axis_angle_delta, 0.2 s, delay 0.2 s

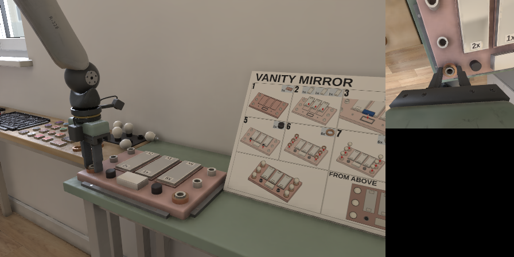R 322 302 759, 0 0 -100, 68 -73 0, 34. Base. Camera 489 -390 1061, 12 95 -30, 99 -13 -1

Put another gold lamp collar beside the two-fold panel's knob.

position: 0.0 0.0 -0.1; gripper: 4.5
base: 0.0 0.0 0.0
